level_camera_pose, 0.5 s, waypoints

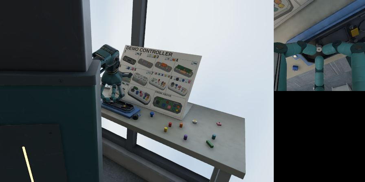R -98 346 694, 0 100 0, -4 0 -100, 16, tips 0 -15 136, 13 8 137, -16 9 137. Base. Camera 376, 2 38 92, 100 -6 0
R475587423500600500496500400016t500500500i500500500m500500500 B500500500

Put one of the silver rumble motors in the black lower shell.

R475584423500600500496500400016t500499500i501500500m502499500
